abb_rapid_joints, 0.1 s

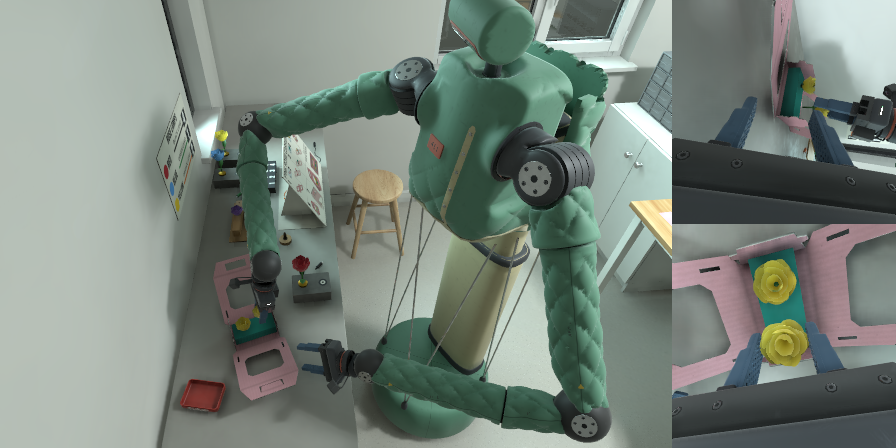R joints 64 43 -96 109 50 -73 84, 680 -149 91, 20 -4 -98, -16 -99 1, 48. L joints 13 42 -54 110 23 -13 82, 631 48 74, 60 -73 -33, -7 -46 88, 60. Torso joints 912. Base. Camera 884 675 1244, -36 -62 -69, -86 51 -1
T_ROB_R: MoveAbsJ [63.6,42.6,-96.4,109.2,50.0,-73.0,84.5], vmax, fine, tool0;
T_ROB_R: g_MoveTo 47.6;
T_ROB_L: MoveAbsJ [13.3,41.9,-54.1,110.2,22.7,-12.7,81.8], vmax, fine, tool0;
T_ROB_L: g_MoveTo 59.7;
Set_torso [912.5];
Set_base [0.0,0.0,0.0];

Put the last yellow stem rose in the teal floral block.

T_ROB_R: MoveAbsJ [63.6,42.7,-96.4,109.2,50.0,-73.1,84.4], vmax, fine, tool0;
T_ROB_R: g_MoveTo 42.7;
